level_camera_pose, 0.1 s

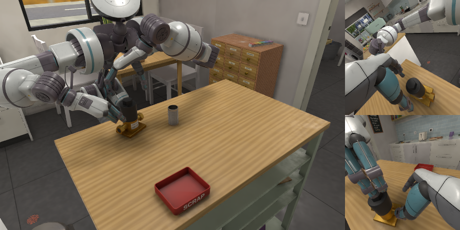R -239 489 802, 37 77 53, 82 1 -58, 40, tips 21 16 153, 21 99 155, 8 54 93. L -186 404 875, -1 100 -1, 97 1 24, 106, tips 21 5 154, 30 -121 154, 6 -122 154. Camera 1463, -1 52 85, 100 3 0
R440622451537577553582501442040t500500500i500500500m500500500 L454601469499600499597501524106t500500500i500500500m500500500

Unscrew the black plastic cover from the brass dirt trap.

R441624451536576553582501443039 L454601469499600499599501510106
